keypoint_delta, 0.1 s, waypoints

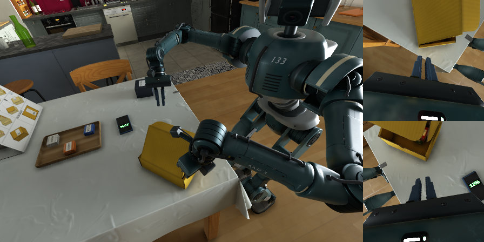R -137 460 660, 0 90 -44, -100 -4 -8, 12. L -9 473 315, -21 94 27, 79 0 62, 10. Base. Camera 1392, -6 66 75, 100 9 0

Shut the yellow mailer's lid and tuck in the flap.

R536495467462490478474490494 L476500527481500487495500485 B500500500
